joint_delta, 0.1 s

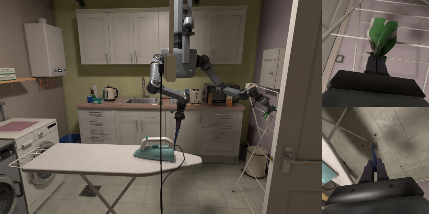R joints 52 31 -101 107 -83 -52 138, 298 -183 959, 15 -23 -96, -54 80 -27, 14. L joints 27 22 -18 72 43 -66 23, 646 502 1123, 43 61 -67, -81 58 0, 6. Torso joints 672. Base. Camera 1600 -963 1497, -88 42 -23, 43 90 0

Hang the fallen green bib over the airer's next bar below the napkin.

R500500500500499500501486 L505486529469466523509499 B500500500
